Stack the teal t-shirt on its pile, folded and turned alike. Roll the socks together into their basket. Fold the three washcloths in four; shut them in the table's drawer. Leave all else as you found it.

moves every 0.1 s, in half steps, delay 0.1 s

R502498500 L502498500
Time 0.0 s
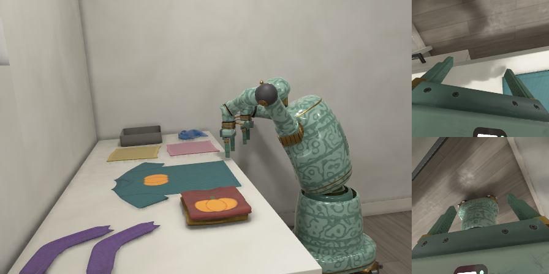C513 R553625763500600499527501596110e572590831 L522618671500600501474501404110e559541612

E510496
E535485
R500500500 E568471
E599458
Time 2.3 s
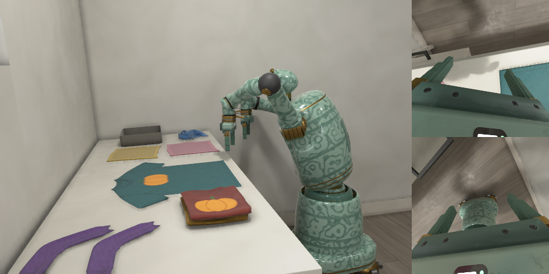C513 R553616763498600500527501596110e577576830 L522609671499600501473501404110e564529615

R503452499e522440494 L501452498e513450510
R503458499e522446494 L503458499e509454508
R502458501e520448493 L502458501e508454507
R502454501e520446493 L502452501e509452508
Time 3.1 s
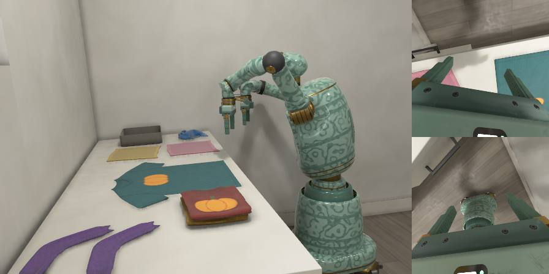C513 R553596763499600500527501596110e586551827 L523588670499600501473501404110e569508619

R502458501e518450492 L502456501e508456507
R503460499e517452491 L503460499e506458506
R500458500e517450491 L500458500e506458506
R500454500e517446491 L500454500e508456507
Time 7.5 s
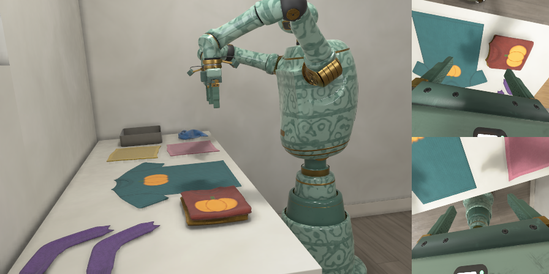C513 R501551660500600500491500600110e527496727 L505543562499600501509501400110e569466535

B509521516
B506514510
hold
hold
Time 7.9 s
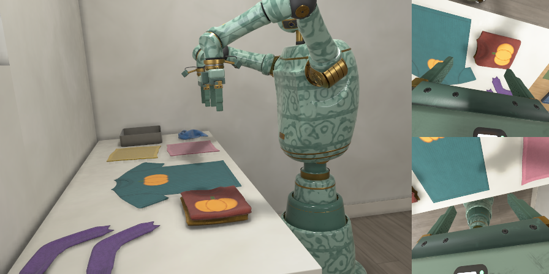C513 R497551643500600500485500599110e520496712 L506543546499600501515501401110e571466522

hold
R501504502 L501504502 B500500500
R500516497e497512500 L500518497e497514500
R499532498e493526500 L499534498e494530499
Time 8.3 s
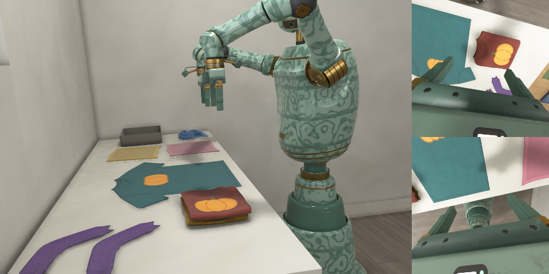C513 R497551644500600499485501599110e519496712 L506543546499600500515501401110e571466522

R498546501e490538500 L497546500e494540499
R498556501e488544501 L498554501e492542499
R500552500500500497500e487546502 L500550500e492540499
R502544499e488542501 L502544499502500499500e494536499
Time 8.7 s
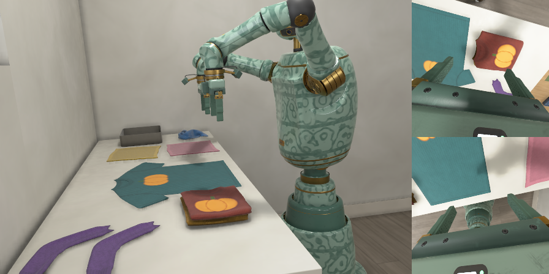C513 R496561643500600500485500599110e517503712 L505553546499600500515500401110e570473522

R502538499500500500500e490540503 L503538500e496536498
R503540500e488540504 L503540500e496536498
R503538500e488540504 L503538500e498534497
R503534500e488536504 L503534500e499532498
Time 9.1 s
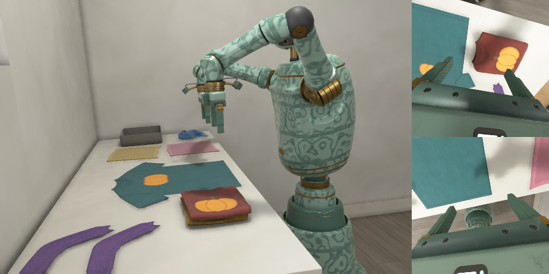C513 R496570643500600500485500599110e515512713 L506563546500600501515501401110e569481521

R503524500e491532504 L503526500498500501500e503530500
R503512500e495520504 L503512500e506518501
R501502502500500503500 L503500500e506506501
R503496500 Le503498500
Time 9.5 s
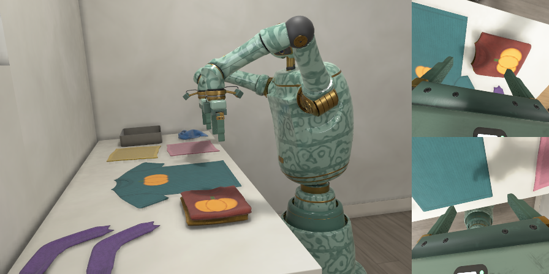C513 R496576643500600500485500599110e513519714 L506568546500600500515500401110e569487521

R503500500500500500500
hold
R500502500
E488500
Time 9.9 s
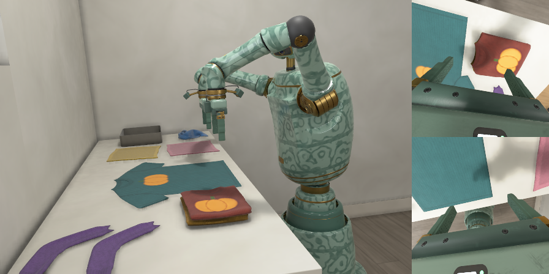C513 R496575643499600500486500599110e513519714 L506568546499600500515500401110e569487521

E462500
E428500
E396500
E377500
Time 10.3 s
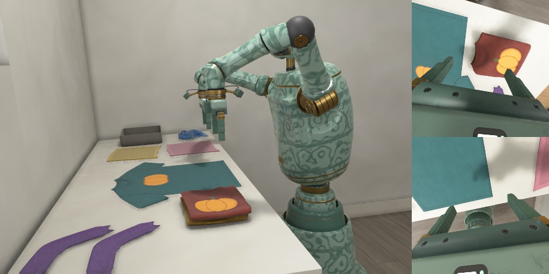C513 R497575643500600500485500599110e513519714 L506568546500600500515500401110e569487521

E375500
E391500
E423500
hold
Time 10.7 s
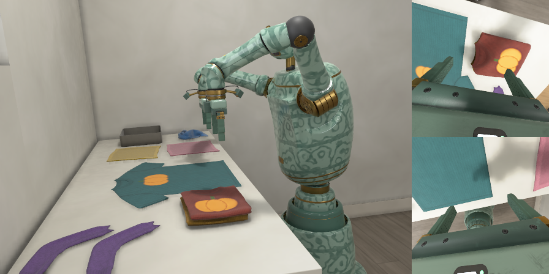C513 R497575643500600500485500599110e513519714 L506568546500600500515500401110e569487521

hold
hold
hold
hold
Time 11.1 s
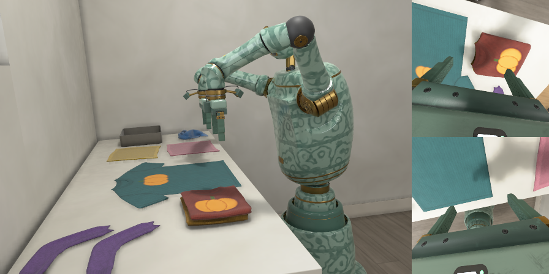C513 R497575643500600500485500599110e513519714 L506568546500600500515500401110e569487521

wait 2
L502500498
L505498493500502500500
L513496480502508500500
L522496465502514498500e528506478
L530498450502520498500e536508473
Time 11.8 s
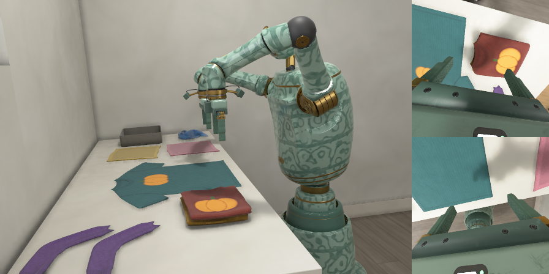C513 R496575643500600500485500599110e513519714 L507568544500600501512501401110e571487519

L539498441504524499500e548514463
L550502435509532497500e558522454
L561512434511540496500e562532449
L568522440513548496500e567544445
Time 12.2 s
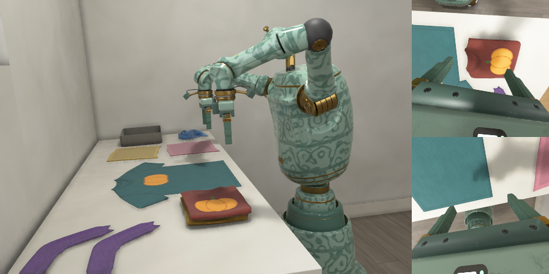C513 R497575643500600499485500599110e513519714 L515568532501600505494505400110e581491511

L575530449519556497500e569558444
L579540459524564500500e571574444
L577550475528574502500e567586447
L570556494531586509500e556602452
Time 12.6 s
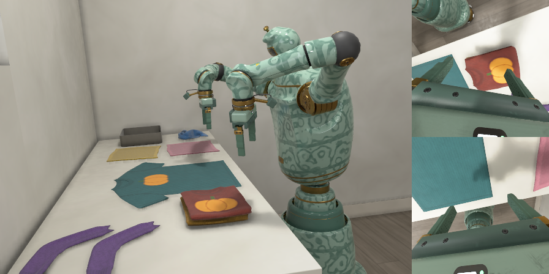C513 R497575643500600499485500599110e513519714 L530574521506598517456518412110e596503499

L559558513536598516500e543614458
L546558529539608522500e524626465
L530556545538618530500e504630474
L510550556537626538500
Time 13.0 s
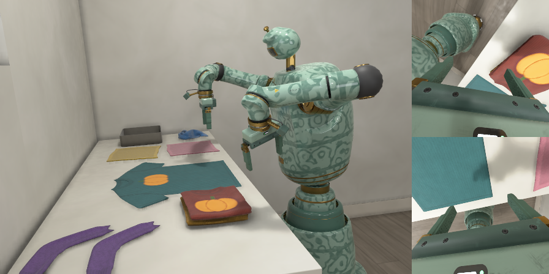C513 R497575643500600500485500599110e513519714 L542586522514593535409526468110e606527490

L492542568534632546500e454628495
L477534573531636549500e432612506
L466520580527638551500e410596517
L457512581520638552500e397580527
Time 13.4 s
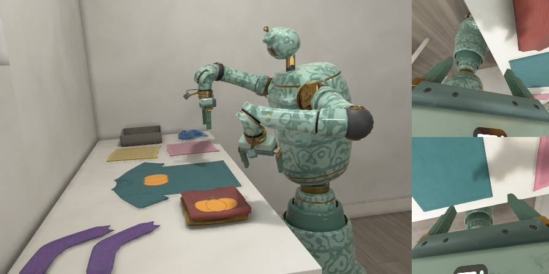C513 R497575643500600500485500599110e513519714 L541596536522589541421492561110e597554489

L451502580516636553500e389558536
L450492577511632550500e388536542
L450484573503624545500e392516546
L453478568500614542500e400502547
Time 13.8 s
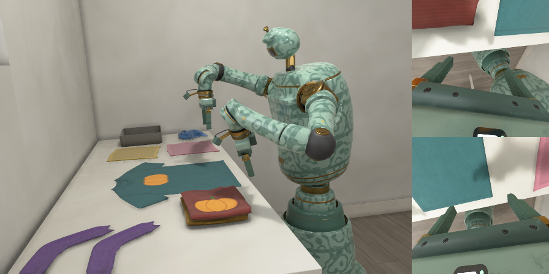C513 R496575643500600500485500599110e513519714 L532597553524593527516468593110e574567496

L456474560496606538500e410492547
L462474553491594531500e422486545
L467474546490578527500e435482543
L474476539491564521500e450482535
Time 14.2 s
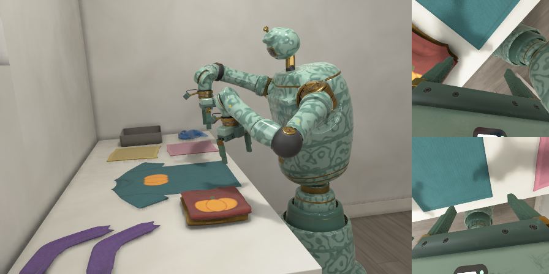C513 R496575643500600500485500599110e513519714 L522592566512599509584485551110e554566506

L481482530492548515500e464484527
L489488521494532511500
L497494510497516506500
L500496502
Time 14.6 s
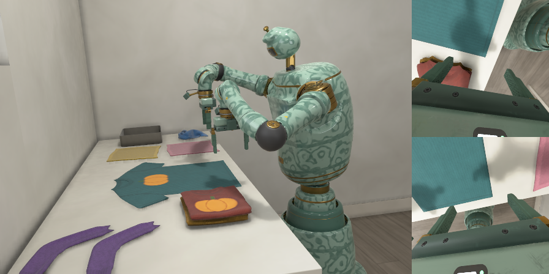C513 R497575643500600500485500599110e513519714 L518588573501600500599499517110e546562512

L500498500
hold
hold
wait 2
L502498498
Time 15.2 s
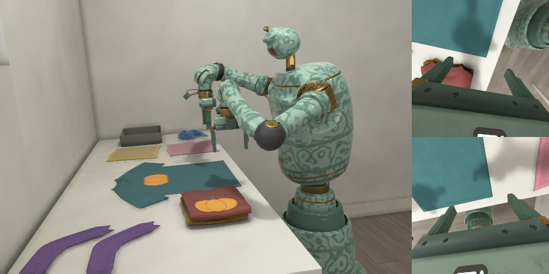C513 R497575643500600500485500599110e513519714 L517588573500600500599500515110e545562513

hold
hold
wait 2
L502500500500498502500
L500500502500496502500
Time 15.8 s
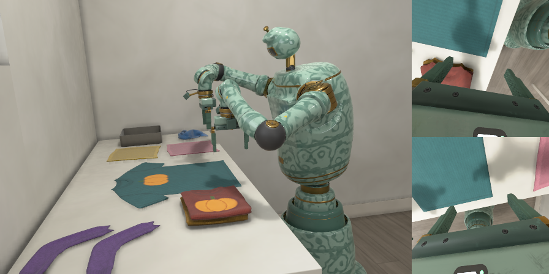C513 R497575643500600500485500599110e513519714 L517588573500600500599500515110e545562513

L498500502500494502500e500494498
L497500504502490502500e501490496
L495498505504488503500
L493498507503484505500e501486494
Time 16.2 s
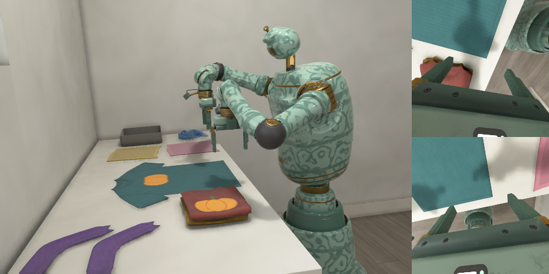C513 R497576643500600500485500599110e513519714 L517588574499600501598501520110e545561512

L489500508505482507500e503480492
L486500510507480509500e505480491
L482500511508478511500e505482491
L476498514510478514500e503480492
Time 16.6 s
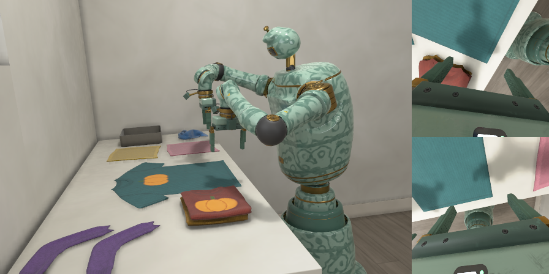C513 R497575643500600500485500599110e513519714 L514588575493600504594505534110e546558511

L469496516514478516500e506478489
L461492516515478521500e508476487
L455488519518478525500e510476489
L448484520520480529500e510474489
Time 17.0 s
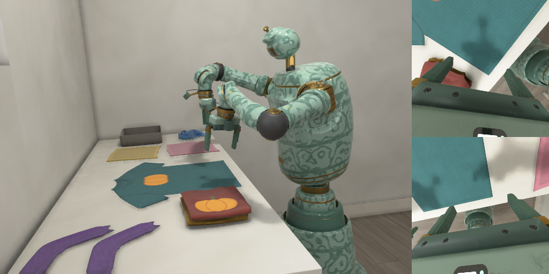C513 R497575643500600500485500599110e513519714 L507587579479597511586513550110e547553509

L444478522521484532500e512472486
L438470523525488536500e514472486
L436460525526492540500e517472484
L438450525526498544500e516472486
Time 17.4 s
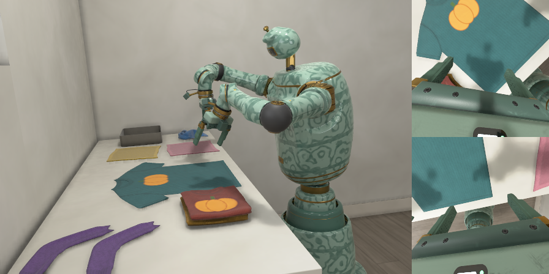C513 R496575643500600500485500599110e513519714 L494582583455586523575523562110e549547507

L440440525527506547500e521470485
L447430526527512549500e525470482
L459424530525518550500e525474482
L475418535520524552500e525472484
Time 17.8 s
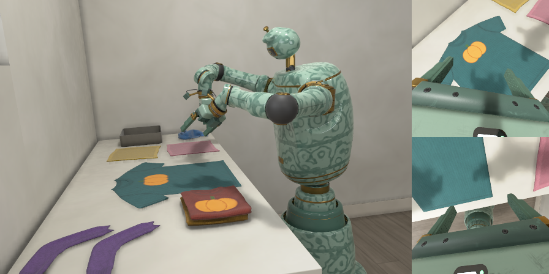C513 R497575643500600500485500599110e513519714 L481569589431561539568535564110e552540504

L493418535518532551500e529474482
L511422536515540549500e528474486
L530430539511546548500e528478486
L552438544508550544500e526478488
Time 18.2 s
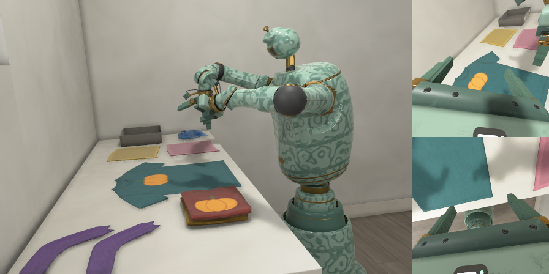C513 R497575643500600500485500599110e513519714 L480553596428529563567553553110e558534501

L573452550509554534500e519484493
L587468556509558520500
L594486559508560503500e498498502
L599502555503560490500e489502504
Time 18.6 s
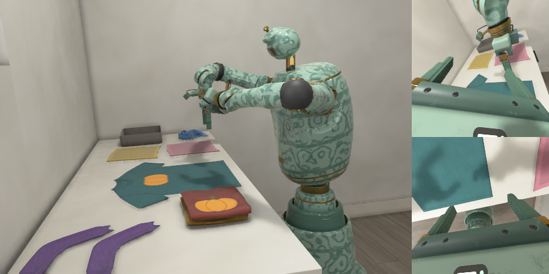C513 R497575643500600500485500599110e513519714 L496544607454511588571564529110e562531499

L601524544493556479500e484502510
L597540529482552475500e485500508
L591558514472546471500e482504509
L579570498462538470500e482502511
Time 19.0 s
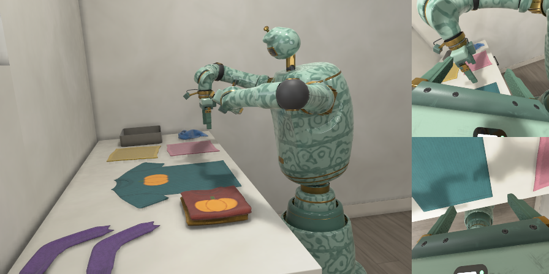C513 R497575643500600500485500599110e513519714 L517550615493522597584554494110e559530500

L567578484454530471500e482500511
L553580472447522474500e482498511
L537582459443512477500e482500513
L522578449440502481500e487502508
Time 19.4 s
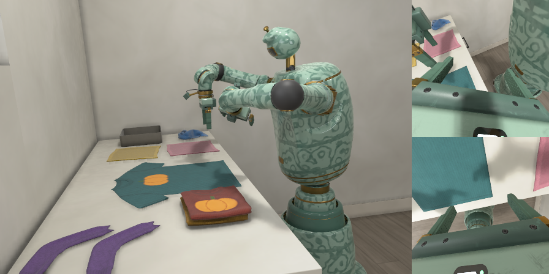C513 R497575643500600500485500599110e513519714 L529567610519552583588528462110e556531502

L511574443440494483500e484502512
L499564441441488487500e484504510
L489556440442482493500e484502512
L481546440446476498500e486500510
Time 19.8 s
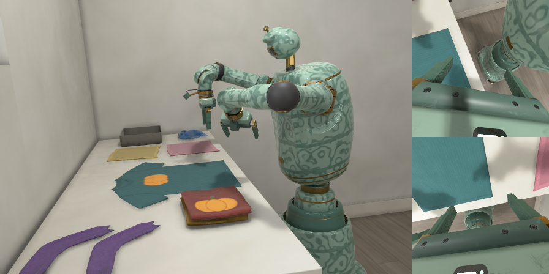C513 R497575643500600500485500599110e513519714 L531582598523580556592501461110e554532504

L477538440449474500500e486498512
L474530443455472501500e489500508
L475522450461470504500e488502510
L474516456465470507500e491498507
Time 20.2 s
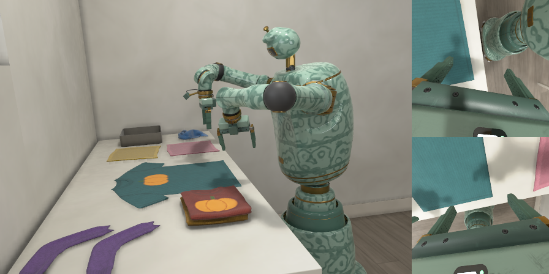C513 R497575643500600500485500599110e513519714 L526590585515595528598490481110e551532505

L476510460468472509500e491502507
L477506466474476510500e491502509
L480504471478478509500e493500505
L484502475483480507500e495500503
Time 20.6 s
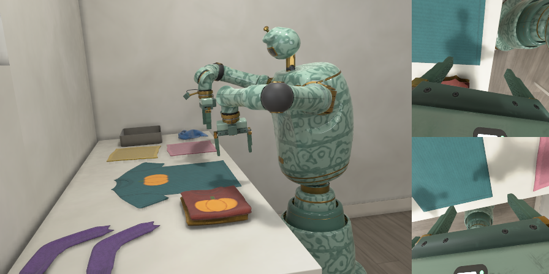C513 R497575643500600500485500599110e513519714 L520592577505599510600495502110e550532507

L489500482487484506500e495498505
L492500487491488505500e498500502
L495500491493492503500e498500502
Le498502502
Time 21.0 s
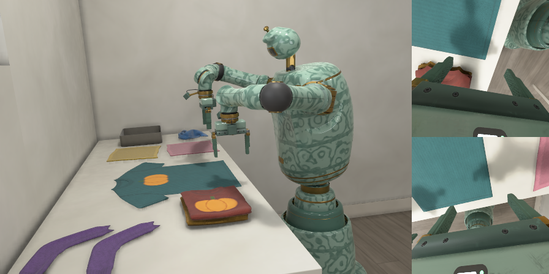C513 R497576643500600500485500599110e513519714 L518593573500600501599499514110e549532507

L500498500
hold
hold
R504506501500508500497 L502502500500500500497
R506512503500516500491 L502506500500500500491
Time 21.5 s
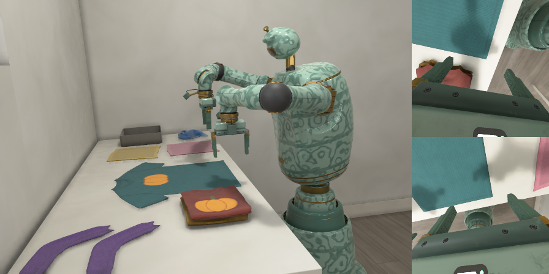C513 R497575643500600500485500599110e513519714 L518593573500600500599500515110e549532507

R505520505500526500500 L502510500
R507524505500532500494 L500514500500500500494
R509526505500534500500 L500514500
R509526507500534500494 L502514500500500500494
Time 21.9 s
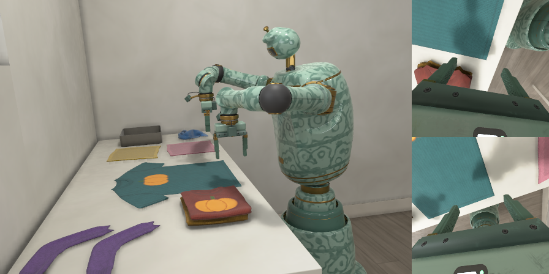C513 R498579644500600500503500600095e512521715 L518595573500600500599500515095e549534507

R509526507500536500500 L502512500
R509528505500536500495 L502514500500500500495
R509528505500534502500 L500514498
R509528505500534500494 L500514498500500502494
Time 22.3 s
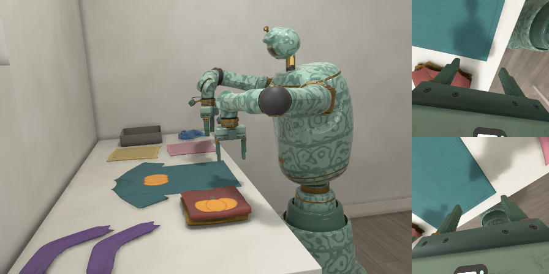C513 R499585645500600500529500596084e512526716 L518598573500600500599500515084e548535507

R509526507500534500500 L500512500
R509526507500536500494 L502512500500500500494
R509526505500536500500 L502514500
R509526505500534500494 L502514500500500500494
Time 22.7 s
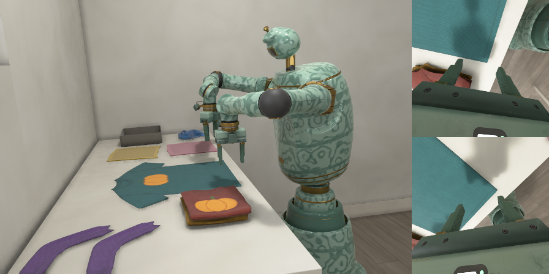C513 R501592647500600500553500585072e512530718 L518601573500600500599500515072e548537507

R507526505500534500500 L500514500
R509526507500534500494 L500512500500500500494
R509526507500534500500 L502514500
R509526505500534500494 L502514500500500500494
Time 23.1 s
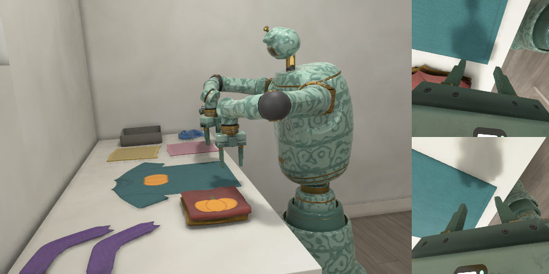C513 R502597648500600500573500569060e511535719 L518604573500600500599500515060e548539507

R509528505500536502500 L500514500
R509528505500536502495 L500512500500500500495
R509526505500534500500 L502512500
R509526505500534500494 L502514500500500500494
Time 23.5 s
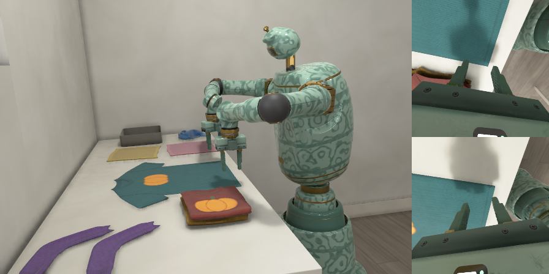C513 R504604649500600500588500547049e512540721 L518607573500600500599500515049e548540508

R509526507500534500500 L500514498
R507526507500534500497 L500512500500502502497
R507520505500528500500 L500510500
R506514503500518500500 L502506500500500500500
